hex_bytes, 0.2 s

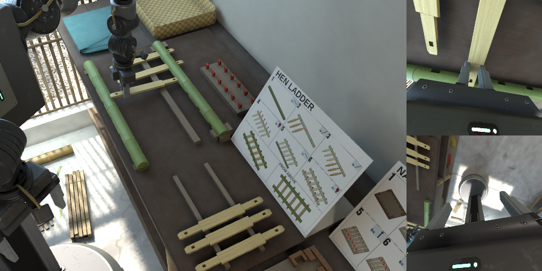R -295 669 388, 0 100 0, -48 0 -88, 110. L -282 1041 1162, -9 100 -4, 46 0 -89, 19. Base. Camera 1092, 0 74 67, 100 0 0

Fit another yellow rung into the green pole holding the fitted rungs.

8008008008008008000008787FF8577F286C801FFF800800800
